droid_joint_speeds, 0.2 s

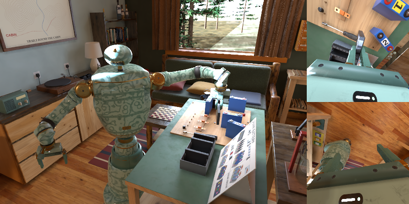R joints 16 51 2 112 163 164 124, 374 -430 50, -9 0 -100, 0 -100 0, 110. L joints 49 97 -30 99 141 -126 21, 357 556 236, 0 1 -100, 48 88 1, 14. Torso joints 312. Base. Camera 1363 -123 802, -88 23 -41, 26 97 -2

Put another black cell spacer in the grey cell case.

[-0.01, -0.01, 0.01, -0.01, -0.01, -0.01, 0.00, 0.00, 0.35, -1.14, 0.29, 0.07, 0.32, -1.41, 0.34, 1.00, 0.004, 0.000, 0.000, 0.00]
